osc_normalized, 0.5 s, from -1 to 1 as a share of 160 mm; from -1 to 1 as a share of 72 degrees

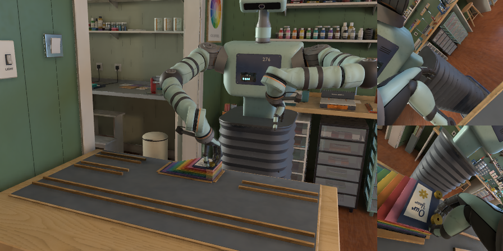R 453 -71 849, 0 0 -100, -92 39 0, 22, tips 13 22 104, 20 56 105, 5 56 105. L 329 130 981, -2 -4 -100, 100 1 -2, 81, tips 13 25 94, 18 -104 95, 3 -104 96. Base. Camera 1516 286 1267, -89 -38 -24, -39 92 2

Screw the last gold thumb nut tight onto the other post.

[0.000, 0.006, 0.003, -0.002, 0.000, 0.751, 0.30, -0.005, -0.009, 0.001, 0.001, 0.021, 0.001, 0.000, 0.019, 0.000, 0.000, 0.004, -0.001, 0.000, 0.000, 0.000, -1.00, 0.000, 0.000, 0.000, 0.000, 0.000, 0.000, 0.000, 0.000, 0.000, 0.000, 0.000, 0.000]
